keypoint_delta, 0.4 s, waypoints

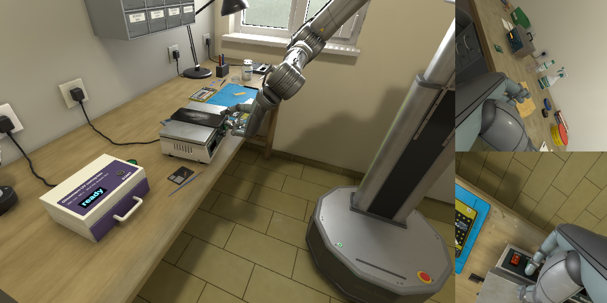R 7 380 671, -85 30 44, 27 95 -14, 12, tips 18 29 149, 20 64 146, 7 52 81, -12 49 72, -26 48 66. L 781 233 -51, -86 3 -50, -49 -28 83, 114, tips 18 13 147, 25 -124 148, 5 -124 149, -15 -125 145, -33 -123 122. Camera 456, 1 60 80, 100 -2 0

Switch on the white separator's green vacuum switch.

R508484498504514500498493503t501515497i500503501m500500499r500500500l500500499 L499500500501500501501500501
